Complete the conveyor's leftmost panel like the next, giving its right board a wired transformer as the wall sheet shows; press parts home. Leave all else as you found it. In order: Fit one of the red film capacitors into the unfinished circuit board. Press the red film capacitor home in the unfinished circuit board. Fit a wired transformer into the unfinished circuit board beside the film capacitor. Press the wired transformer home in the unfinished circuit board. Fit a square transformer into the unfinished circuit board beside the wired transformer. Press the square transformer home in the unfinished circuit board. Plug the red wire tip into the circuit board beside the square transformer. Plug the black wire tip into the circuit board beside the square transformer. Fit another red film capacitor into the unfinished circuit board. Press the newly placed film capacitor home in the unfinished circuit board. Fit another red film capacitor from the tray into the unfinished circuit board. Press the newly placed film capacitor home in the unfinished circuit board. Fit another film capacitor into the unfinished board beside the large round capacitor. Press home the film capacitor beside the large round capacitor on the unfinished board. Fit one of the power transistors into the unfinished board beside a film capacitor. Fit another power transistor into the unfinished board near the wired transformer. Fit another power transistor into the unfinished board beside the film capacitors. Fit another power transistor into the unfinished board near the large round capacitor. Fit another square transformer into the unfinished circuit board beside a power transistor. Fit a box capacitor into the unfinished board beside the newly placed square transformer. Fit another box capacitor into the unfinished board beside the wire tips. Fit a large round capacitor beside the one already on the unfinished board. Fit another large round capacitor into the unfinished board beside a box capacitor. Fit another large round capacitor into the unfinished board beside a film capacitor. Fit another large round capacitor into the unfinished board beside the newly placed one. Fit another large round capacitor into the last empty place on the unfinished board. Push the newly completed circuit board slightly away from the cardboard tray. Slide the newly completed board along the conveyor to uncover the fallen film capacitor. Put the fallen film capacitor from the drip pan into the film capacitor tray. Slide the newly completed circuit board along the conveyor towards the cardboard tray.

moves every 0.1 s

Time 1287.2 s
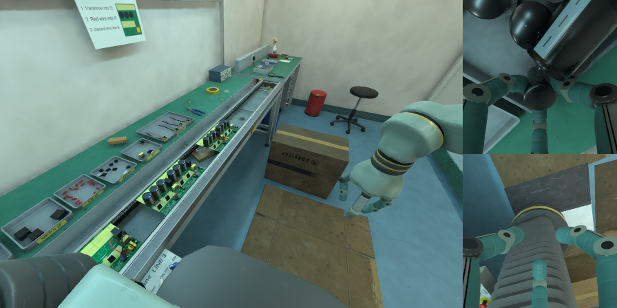C541 R582600313500600501529501404042t500471647i525515647m475514646e624515270 L307639300494600501429497429029t500522646i520488646m480488646e368574262 E522542

hold
hold
hold
R501500505501503503500 L502497501
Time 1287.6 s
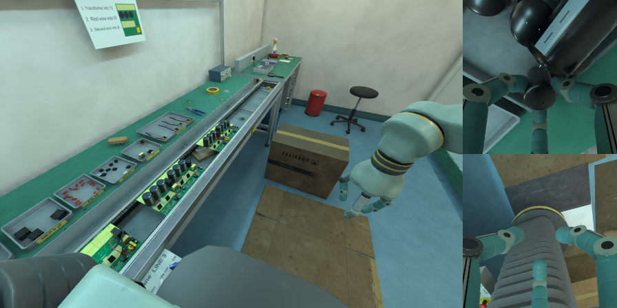C541 R582600313500600501529501404042t500471647i525515647m475514646e624515270 L307639300494600501429497429029t500522646i520488646m480488646e368574262 E522542

R500499507503507507500 L502493501
R500498508503510509500 L502485501
R501497508503510510500 L502479501e498493487
R501498508503510510500 L502475501t500488495i485509493m514509493e498488485
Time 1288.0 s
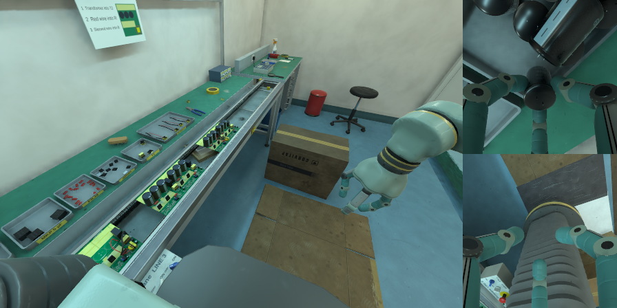C541 R581599315489599505518507402042t500471647i525515647m475514646e627518267 L307633300494600502429497429029t500522646i520488646m480488646e367572262 E522542

R500498509503510510500 L502475501t500487494i483510492m516510492e498488485
R500498509502510510500 L502475501t500485493i481511490m518511490
R500498509501510510500 L502475501t500484493m519512490
R501498508501510510500 L505474502
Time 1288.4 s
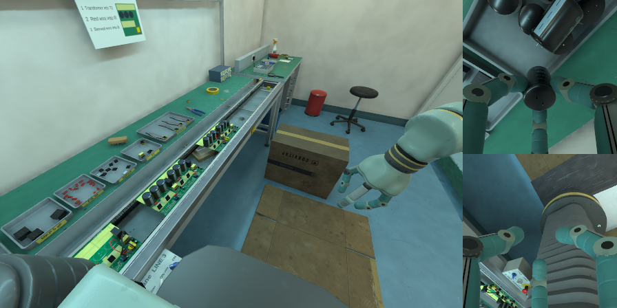C541 R580598318478597510503511401042t500471647i525515647m475514646e631522264 L307623300494600501429497429029t500522646i520488646m480488646e366567261 E522542

R501498508501509510500 L511474503
R501498508502509510500 L527474506
R501498508501509511500 L543475510
R501498508501510511500 L555476512e504497456
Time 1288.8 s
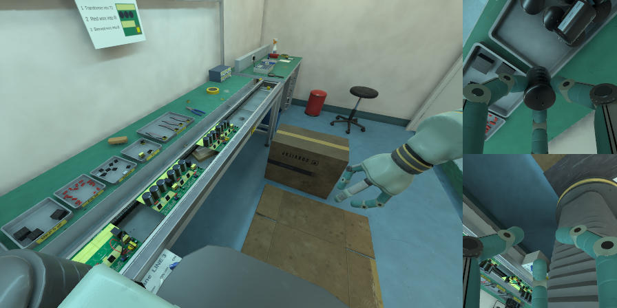C541 R579596320467593515490512401042t500471647i525515647m475514646e635527261 L317614303494600502429496429029t500522646i520488646m481489646e366562255 E522542

R502498509500509511500 L558479513500501498500
R501499509500509511500 L558484514498505495500
R501499509499509511500 L559489516497511491500
R501498509499509511500 L559493517496516488500
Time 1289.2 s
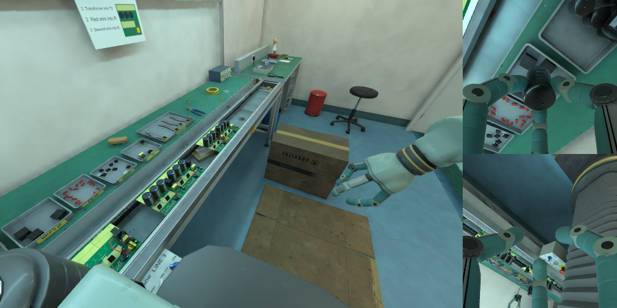C541 R578596322456588520477510403042t500471647i525515647m475514646e638531258 L339607307500600500423500436029t500522646i520488646m481489646e366560250 E522542

R502498508499509511500 L559494517496518486500
R502498508499508511500 L559495517496518486500e501499492
R502499508499508511500 L560495516497518486500i481512490
R502499509499508511500 L560495516498518485500
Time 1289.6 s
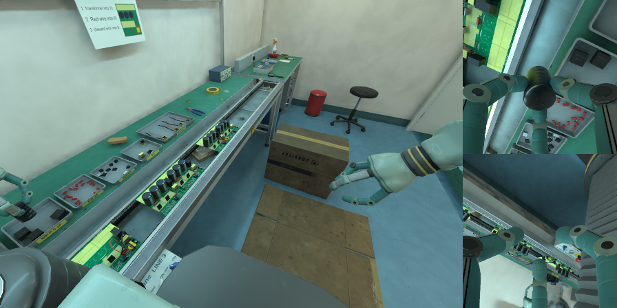C541 R577594324447581524465505406042t500471647i525515647m475514646e640536256 L361605313516599494411511455029t500522646i520488646m481489646e366559256 E522542

R502499509499508511500 L559495516499518485500
R502499508498508512500 L559495517500517484500
R502499508497508512500 L559496517501517484500
R502499508497507512500 L559497516501517484500e501514496
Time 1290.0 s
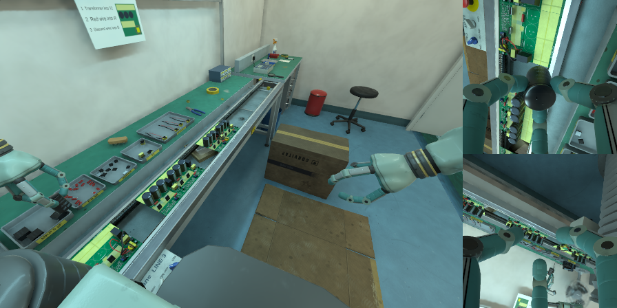C541 R576593327438573528456496410042t500471647i525515647m475514646e642541254 L383602319533594488407529476029t500522646i520488646m481489646e366560263 E522542

R502499508497507511500 L559496516502517484500
R502499509497507512500 L559496516502516484500
R502500509497507512500 L559497516503516484500
R503500508497506512500 L559497517504515483500
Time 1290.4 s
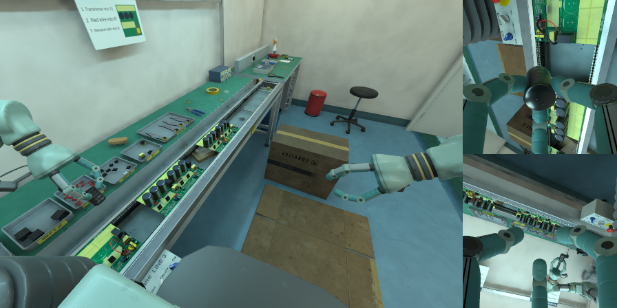C541 R575593329430564531449486415042t500471647i525515647m475514646e643546254 L405601324547586482412547497029t500522646i520488646m481489646e367565273 E522542

R503500508497506512500 L560497517505515483500
R503500508497506512500 L560497517505515483500e502515503
R502499509497506512500 L560496517506514482500e502511504
R501500508496505512500 L560496517506514482500e502508505
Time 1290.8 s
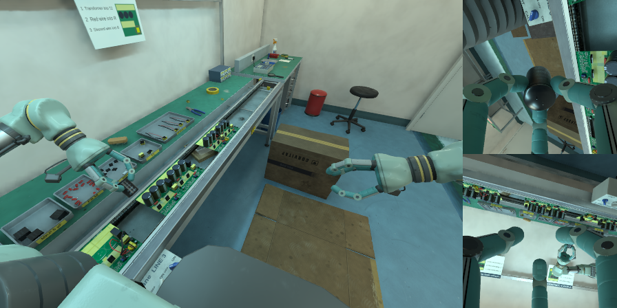C541 R575591331423554534446475420042t500471647i525515647m475514646e643551253 L427598329561576478425565516029t500522646i520488646m481489646e369565284 E522542

R501500508496505512500 L561495517507513482500e502504505
R502500508495505513500 L561496517508513482500e502501506
R502500508496505513500 L561496517508512481500e502498506
R502501508495504513500 L560495517508512481500
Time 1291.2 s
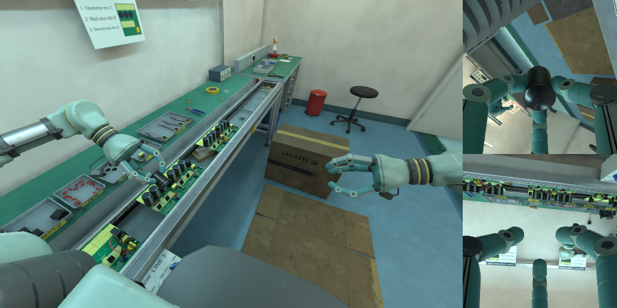C541 R574590333417543537447461425042t500471647i525515647m475514646e643556252 L449596335573564474445577533029t500522646i520488646m481489646e373560296 E522542

R502500509496504512500 L560495517509511481500
R502500509495503512500 L560496517509510481500
R501500509495503513500 L560496517510509481500
R501501508495503513500 L560496517510509481500e509499516
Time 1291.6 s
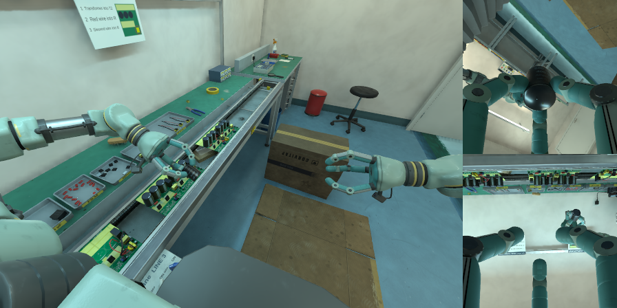C541 R573589335413532538451448430042t500471647i525515647m475514646e643561253 L471593340582549470469581549029t500522646i520488646m481489646e381552311 E522542

R501501508495503513500 L560496518511508481500
R501500509495503513500 L559497518511507481500
R501500509495502513500 L558496518511506480500
R501500509495502513500 L558497518511505480500
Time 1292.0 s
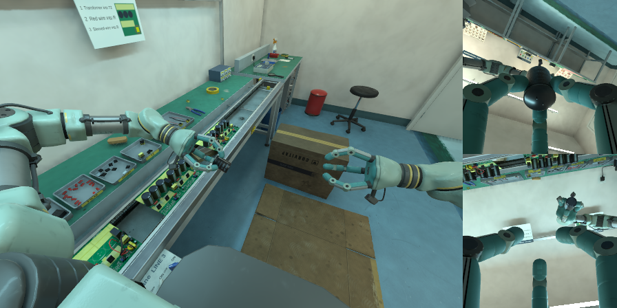C541 R572588337410519539458437435042t500471647i525515647m475514646e642566254 L494590345589532468494578562029t500522646i520488646m481489646e393552326 E522542

R501500509495502513500 L559497518512505481500
R500501508495501513500 L559497518512504481500
R501501509495501513500e505503485 L559497518513503481500
R499501509495501513500 L559498519513502481500
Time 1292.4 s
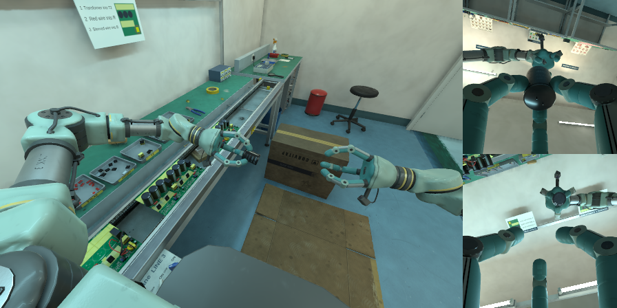C541 R571587339409507540468426440042t500471647i525515647m475514646e641571255 L516588351593516466516566573029t500522646i520488646m481489646e407559338 E522542

R497501510495501512500 L560497518513501481500
R491501511496500509500 L560499514511500483500
R486501512 L559499509509500486500e526518509
R485502511 L550500503505500491500e519510506
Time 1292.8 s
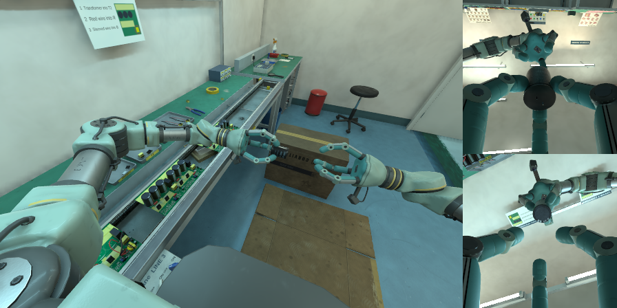C541 R568586342408500540476421444042t500471647i525515647m475514646e638574258 L535586354594503466527553580029t500522646i520488646m481489646e425570345 E522542

R488502509 L537501498e507502502
R493503506 L521503497e493498498
L509502500t500489495i487509493m512508494e485495496
Le481494495
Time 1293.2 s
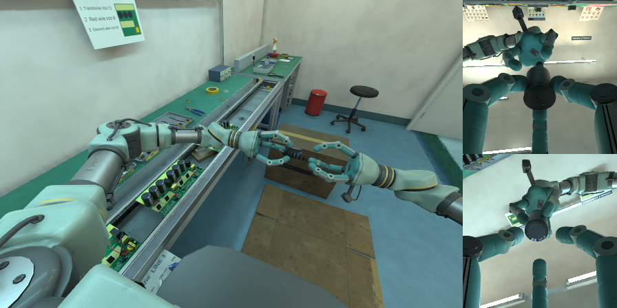C541 R564587343408500540476421444042t500471647i525515647m475514646e637575260 L544586352594500466529550581029t500522646i520489646m481489646e432572347 E522542

Li486510492m514508493
R502503504 Lt500486494i484511491m516509492
Lt500484492i481512489m518511490
Lt500484493 B500499506
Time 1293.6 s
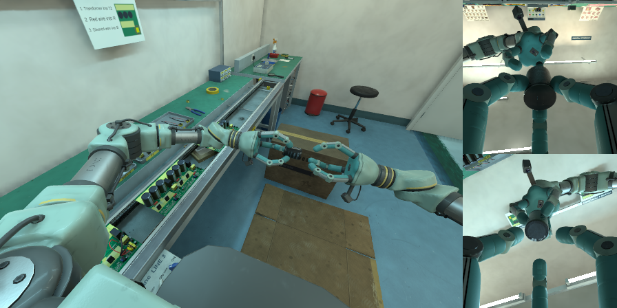C541 R564587344408500540476421444042t500471647i525515647m475514646e637575260 L544586352594500466529550581029t500522646i520489646m481489646e432573347 E522542

B499496516
Li481512490 B498493529
B498491541
B498489551
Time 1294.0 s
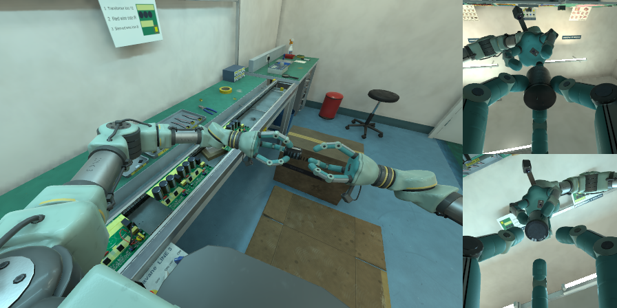C541 R564587344408500540475421444042t500471647i525515647m475514646e637575258 L544586352594500466529550581029t500522646i520489646m481489646e434573349 E522542

B497487560
B497485567
L501502503 B497483573
B497482577
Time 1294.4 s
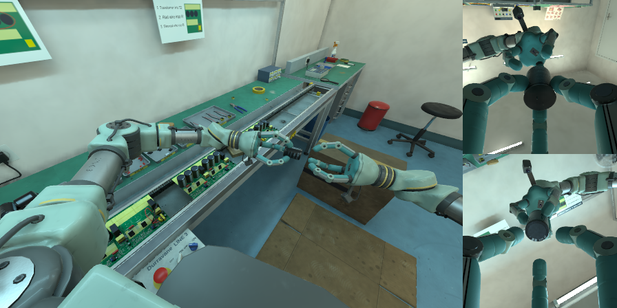C541 R564587343408500540475421444042t500471647i525515647m475514646e638575260 L545586352594500466529550581029t500522646i520489646m481489646e432572346 E522542

B498482580
L505499497501500500500 B498482580
B498482579
L506494486 B497483576
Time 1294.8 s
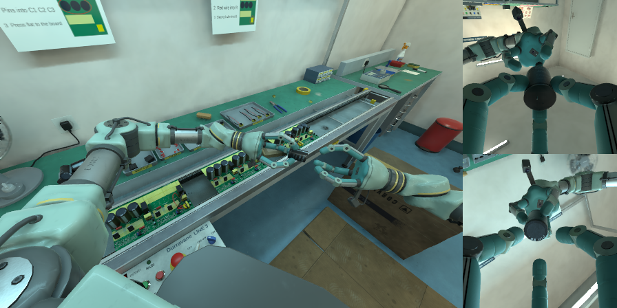C542 R567586335408500540475421444042t500471647i525515647m475514646e644573241 L548586344594499467529550581029t500522646i520489646m481489646e438570338 E522542

R506498488 B496484571
L503499494 B495486564
R501502503 B496487556
B498490546
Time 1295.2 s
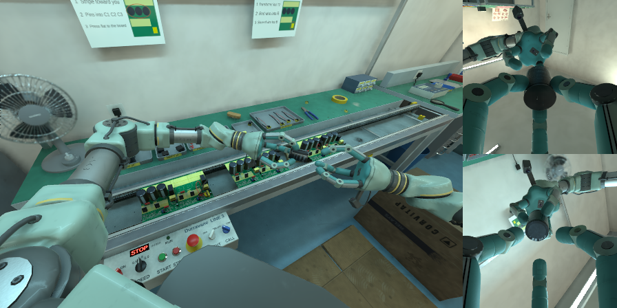C541 R567585337408499540476421443042t500471647i525515647m475514646e643573247 L547585346594500466529549582029t500522646i520489646m481489646e435570343 E522542

B499493535
B500496522
B500498511
B500499507
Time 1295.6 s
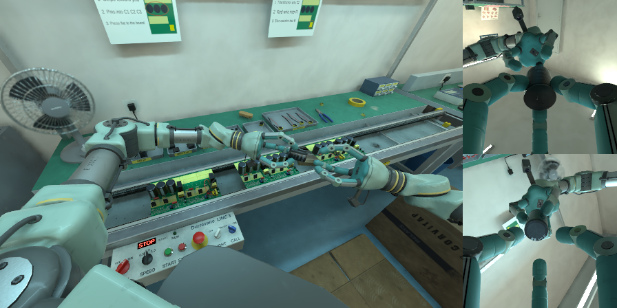C542 R566586336408500540475421444042t500471647i525515647m475514646e643573247 L547585345594499466529550582029t500522646i520489646m481489646e434570339 E522542

B500500514
B501500526
B502499539
B503499550
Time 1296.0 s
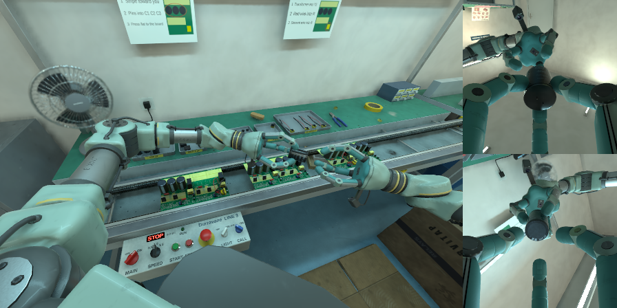C542 R567585336408500540475421443042t500471647i525515647m475514646e643573248 L547585345594500466529549582029t500522646i520489646m481489646e433570340 E522542

Li480511490m517512491 B503499559
B504500567
B505499574
B506499580
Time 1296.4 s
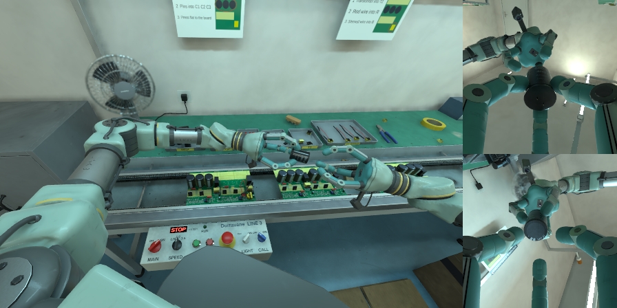C543 R569586332408501540475421445042t500471647i525515647m475514646e648573233 L549586341594498467529551581029t500522646i520489646m480489646e441569333 E522542

B505498580
B503499579
B502499577
B503501574
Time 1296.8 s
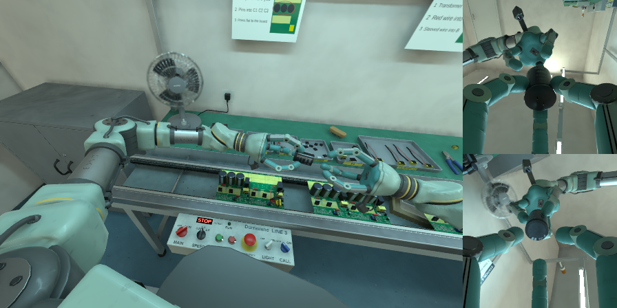C543 R570585330409500540475421443042t500471647i525515647m475514646e648573233 L550585339594500466529550582029t500522646i520489646m480489646e439569336 E522542

B504501568
B504501561
B503500552
Li482512490m518511490 B502500541
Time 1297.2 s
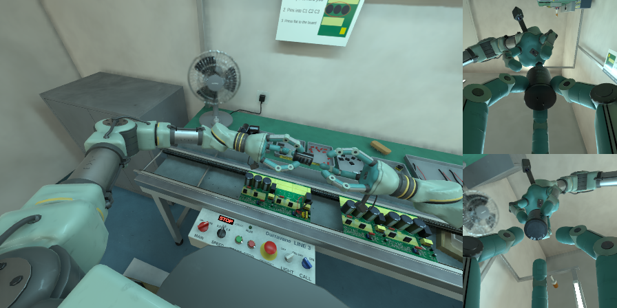C543 R570586330408500540475421444042t500471647i525515647m475514646e648573234 L550586339594499466529550581029t500522646i520489646m480489646e439569334 E522542

B501500529
B500500517
hold
hold
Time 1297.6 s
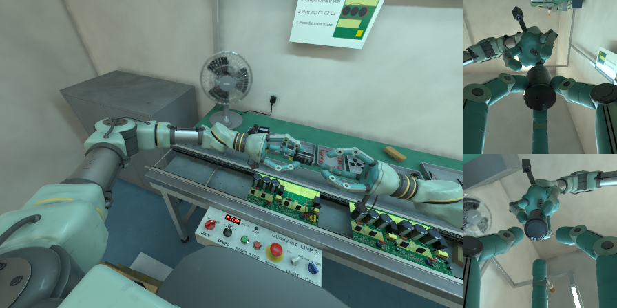C543 R570585330408500540475421444042t500471647i525515647m475514646e648573237 L550585339594499466529550582029t500522646i520489646m480489646e437569333 E522542

hold
hold
hold
hold
R498501501490500505500 L500499497
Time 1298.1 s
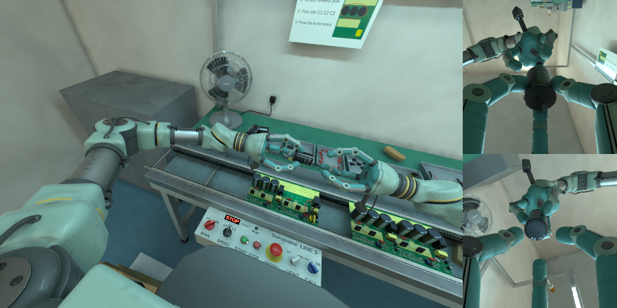C543 R570585330408500540475421444042t500471647i525515647m475514646e648573237 L550585339594499466529550582029t500522646i520489646m480489646e437569333 E522542

R494501504479499509500
R492501506472499512500
R491502507470499512500
R491503507471499512500
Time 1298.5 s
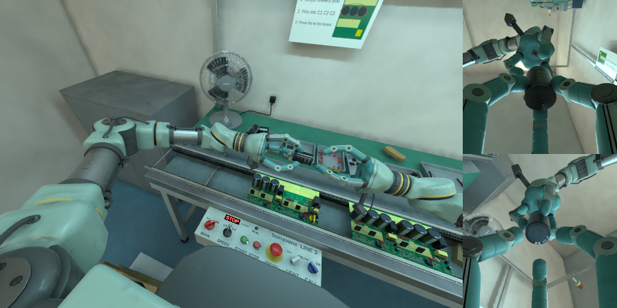C543 R567585332408500540487405470042t500471647i525515647m475514646e647570240 L550585339594499466529550582029t500522646i520489646m480489646e436569333 E522542

R490502507473498512500
R489502507482499508500
R489502506
R490502505 L502501498
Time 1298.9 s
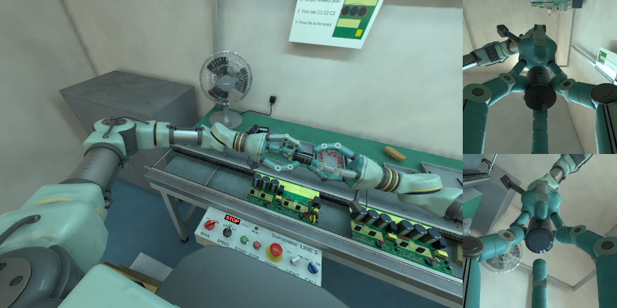C543 R562585335408500538498400495042t500471647i525515647m475514646e645568245 L550585339594499466529550582029t500522646i520489646m480489646e436569333 E522542

R493502503t500504500i496498500m503498500
R496501502t500505500i495497500m504498500
Rt500505500m504498500
Rt500505500i495497500m504498500
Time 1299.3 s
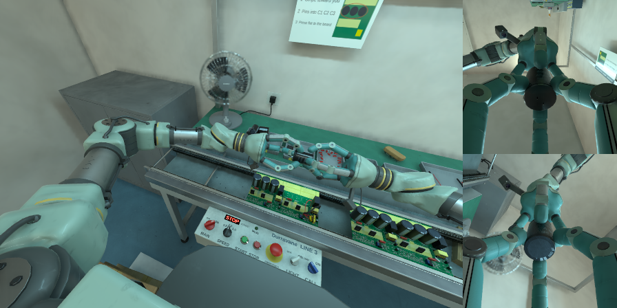C543 R560586336408500539498400495035t500474647i522513647m477513646e644569246 L550585339594499466529550582029t500522646i520489646m480489646e437569333 E522542

Rt500500499i500499500m504498500
Rm504498500
Rt500499499m504498500
Rt500506499i492495497m505497498
Rt500515496i482490492m513492493
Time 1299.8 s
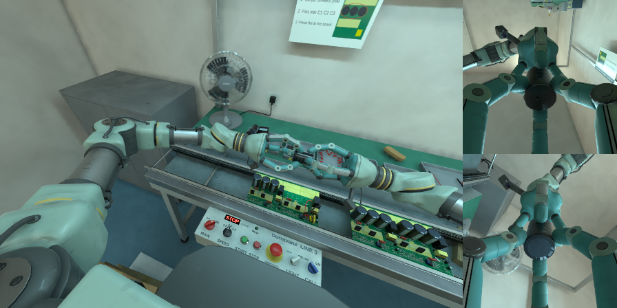C543 R560585336408500539498400495031t500475646i521512647m481511647e644569246 L550585339594499466529550582029t500522646i520489646m481489646e436569333 E522542

R501502499t500518494i478488489m517490490
Rt500517493m517490490
Ri479488489m517490490
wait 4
R500502500
hold
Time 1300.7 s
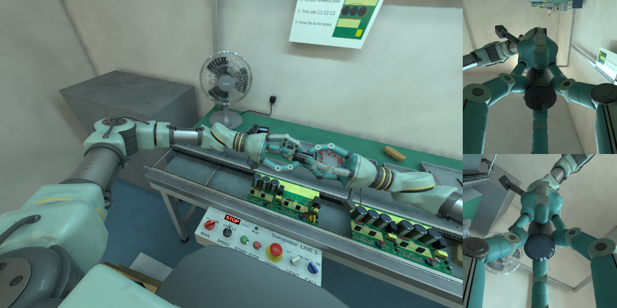C543 R559586336408500539498400495029t500477646i520512647m482511646e644569246 L550585339594499466529550582029t500522646i520489646m480489646e436569333 E522542

hold
Rt500517492i479486488m519489489
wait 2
Lt500492497i491507496m509506496
Rt500517492i478485487m520488488 Lt500499500i499500500m501500500
Rt500519491i475484485m522486487 Lt500501500i501499500m499499500
Rt500521490i473483483m524485485 Lt500503500i502499500m498499500
R501502500 Li502499500m498499500
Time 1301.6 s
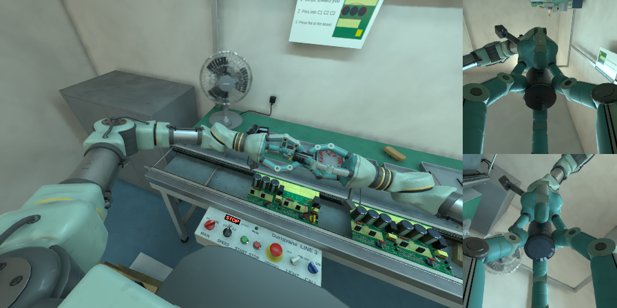C543 R559586336408500539498400495028t500477646i520512647m482510646e644569246 L550585339594499466529550582033t500524647i522488646m479488646e436569333 E522542

Rm524486485 Lm498499500
hold
Lt500501500
L500501499t500502500i501499500m499499500
L497501500
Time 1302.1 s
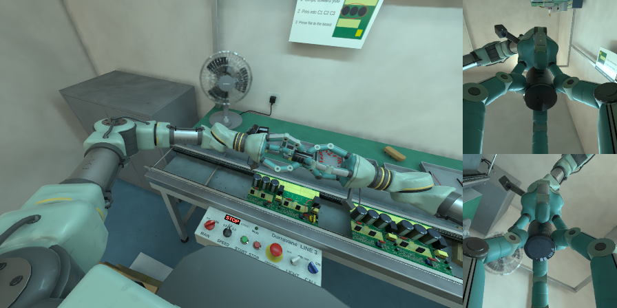C543 R559586336408500539498400495028t500477646i520512647m482510646e644569246 L550585339594499466529550582037t500527647i523487646m477487646e436569333 E522542

L493501502t500506500i505497500m495497500
L489500503i505497500
L486500504
L484500504t500502500
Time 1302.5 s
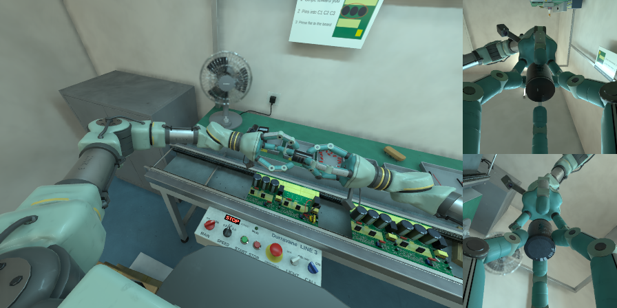C543 R559586336408500539498400495028t500477646i520512647m482510646e644569246 L545585341594499467529550582048t500532647i528484646m473484646e433568332 E522542

L485501504m499499500
L489501503
L493501501
hold
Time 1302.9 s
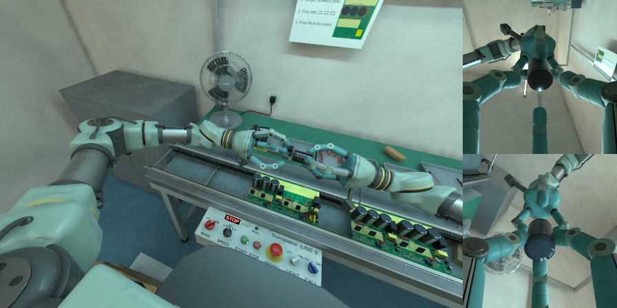C543 R559586336408500539498400495028t500477646i520512647m482510646e644569246 L540585343594499467529550582049t500533647i528484646m472483646e430568331 E522542

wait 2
Ri474482483
hold
L502500497
L502500496
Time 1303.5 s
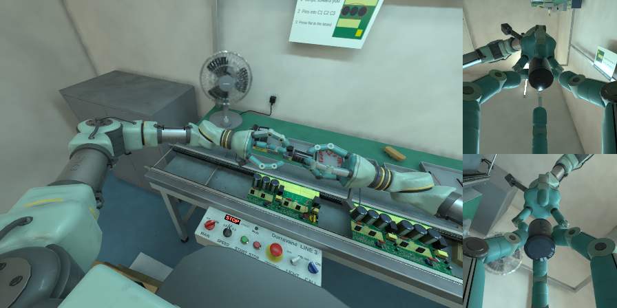C543 R559586336408500539498400495028t500477646i520512647m482511646e644569246 L540585342594499466529550582050t500533647i528484646m472483646e429568331 E522542

hold
hold
hold
R502506502507499490500t500525486i470480478m528483480 L500505500501499504500t500495500i496502500m504502500
R502510504513499480500t500533479i461475466m536478469 L498509502502498507500
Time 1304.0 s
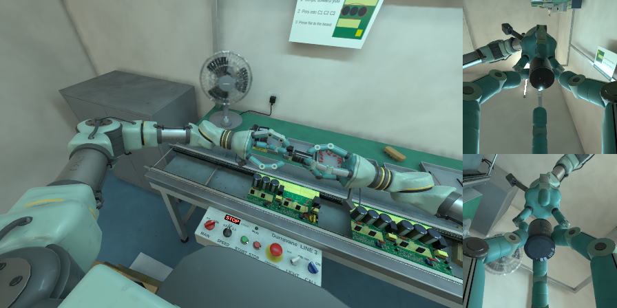C543 R559586336408502538495400493028t500477646i520512647m482510646e644569247 L540586342594500467529550582049t500532647i528484646m472484646e429567331 E522542

R503512506518497472500t500534478i460475464m537477467 L496512503502497510500t500495500m504502500
R503512506518496471500 L495512503502497510500t500499500i499501500m501501500
R503513506518494471500 L496512503502496510500t500491497i489507496m511507496
R502513506517492472500 L496512504502496510500t500498500i498501500m502502500
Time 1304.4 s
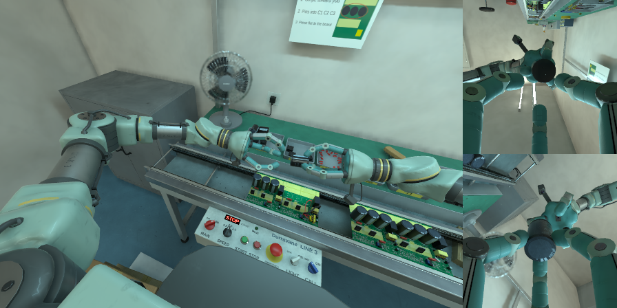C543 R560591339411526537462413470027t500478646i519512646m482510645e644559250 L537590344595513471519551584038t500527646i524486646m477486646e427563330 E522542

R502513506517490472500 L496513503502496511500t500490496i488507495m512507495
R502513506516489472500 L496513504502497511500t500502501i502498501m498499501
R502513506516487472500 L496513503502497511500t500503501i503498502m497498502
R502513506515486472500 L497512503502497510500
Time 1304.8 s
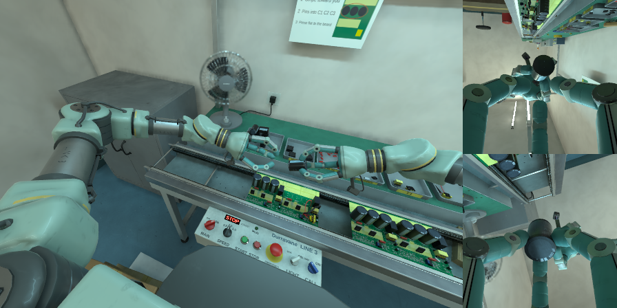C543 R560596341420549534441440447027t500478646i519512646m482510645e641549255 L535595347594526476508551586029t500523645i519489645m481489645e426557330 E522542

R502513506514484472500e462458543 L497513503502496510500
R502513506512483473500e458457543 L498513503502496510500
R502513506511482474500 L500515502502496510500
R502513506510480474500 L502516501502497510500
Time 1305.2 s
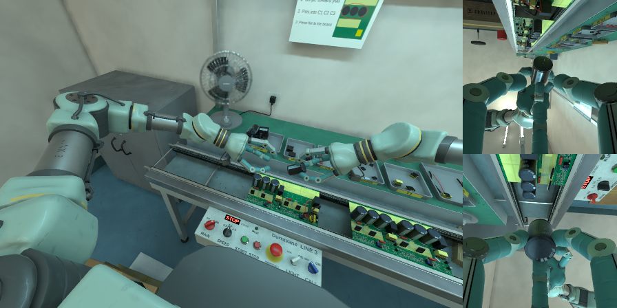C543 R561601343432568529438468428027t500478646i519512646m482510645e634537262 L533600348591536480499549587035t500526646i522487647m478487647e427551331 E522542

R502513506509479475500 L505518500502497510500
R502513506508478475500 L506517499502497510500
R501513506507477476500 L507518498502497510500
R501513506506476476500 L507518498502497510500
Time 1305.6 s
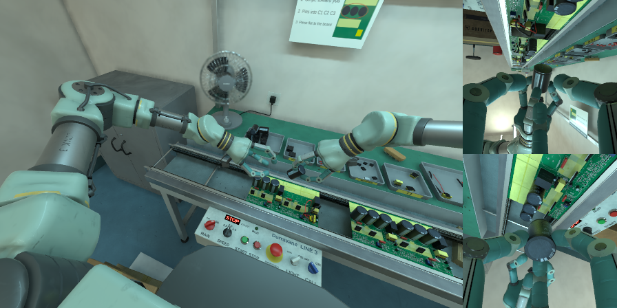C543 R561607346452586521458499409027t500478646i519512646m482510645e624530270 L534607349586549486488546588035t500526646i522487647m478487647e432546332 E522542

R501513506503475477500 L508518498502497509500
R502513506502474477500 L508517498502497509500
R501513506500474478500e440500538 L508518498502497509500
R501514505499473478500e441508537 L508518498502497509500
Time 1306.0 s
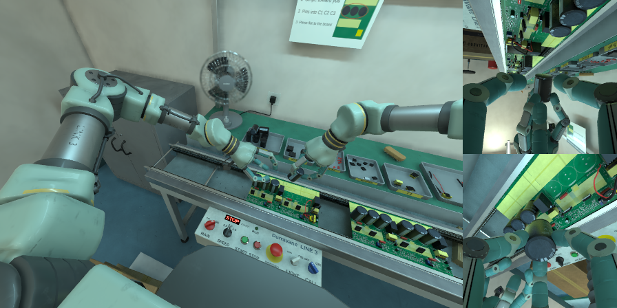C543 R562612348474596511492510401027t500478646i519512646m482510645e611526279 L536614350581558490480542588035t500526646i522487647m478487647e440540334 E522542

R502515505498473479500e441514536 L508518498501497509500
R502517505497474481500e440517535 L509517498501497509500
R502526503496479485500e446525531 L508518498502496509500
R501535501497486490500t501533479i460473464 L508517498502497508500
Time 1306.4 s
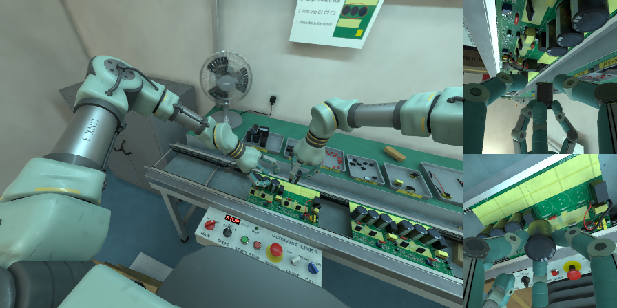C543 R562618350496600503526504404027t500478646i519512646m482510645e601531286 L538621350574567495472538588035t500526646i522487647m478487647e450535335 E522542

R502535499498493495500 L507515498502497507500
R503527499 L506511498501498506500
R503515498 L505506498
hold
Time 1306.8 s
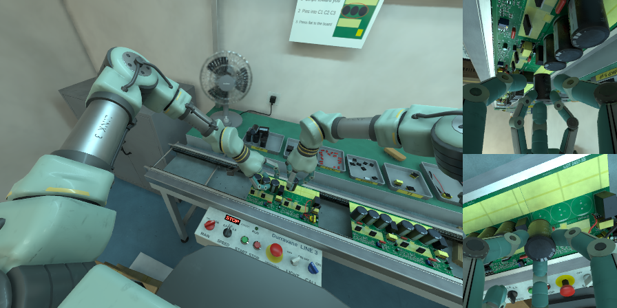C543 R562628350500600501532501405027t500478646i519512646m483510645e597538289 L539626350569573498467534588035t500526646i522487647m478487647e458532335 E522542

hold
hold
L502500497
hold
